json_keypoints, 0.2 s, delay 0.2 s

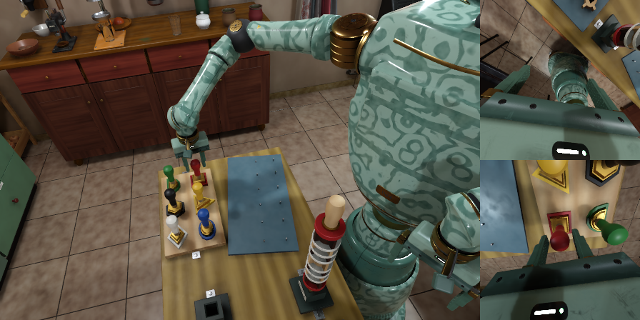R 398 -523 102, -1 -1 -100, 94 -34 0, 46. L 282 157 220, 4 0 -100, 0 -100 0, 110. Base. Camera 687 140 810, -42 -58 -70, -78 63 -6
{"right": {"points": [399.0, -522.1, 221.6, 367.4, -511.5, 101.7, 429.4, -534.0, 101.5]}, "left": {"points": [277.6, 157.1, 340.3, 281.8, 92.1, 220.4, 281.8, 222.1, 220.3]}, "base": [0.0, 0.0, 0.000]}

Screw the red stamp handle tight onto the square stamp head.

{"right": {"points": [398.1, -523.2, 221.4, 370.5, -542.1, 101.5, 424.5, -504.2, 101.3]}, "left": {"points": [277.5, 157.0, 340.3, 281.8, 92.0, 220.4, 281.7, 222.0, 220.4]}, "base": [0.0, 0.1, 0.000]}
